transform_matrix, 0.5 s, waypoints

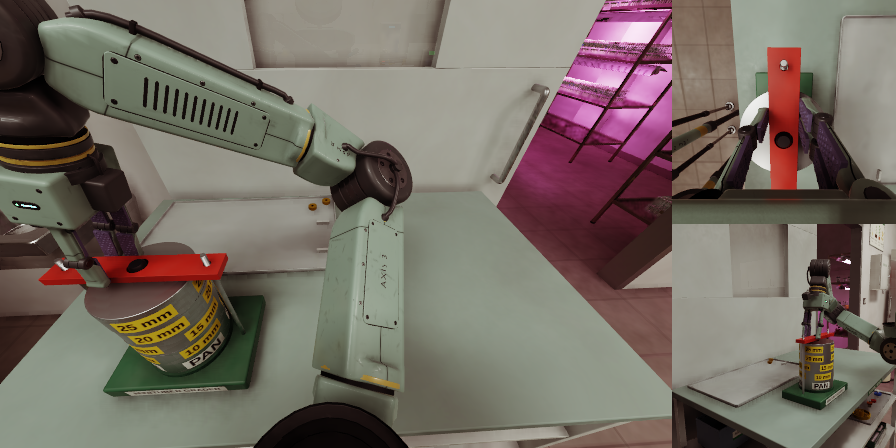R 466 284 249, -1 23 -97, 100 0 -1, 37. Base. Head -3 40. Camera 241 -4 488, 76 -4 -64, -5 -100 0
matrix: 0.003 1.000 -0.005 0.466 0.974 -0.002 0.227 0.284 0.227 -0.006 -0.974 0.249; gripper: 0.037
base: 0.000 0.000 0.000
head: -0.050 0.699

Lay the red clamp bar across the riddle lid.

matrix: 0.003 1.000 -0.006 0.466 0.977 -0.002 0.214 0.284 0.214 -0.007 -0.977 0.242; gripper: 0.000
head: -0.052 0.698
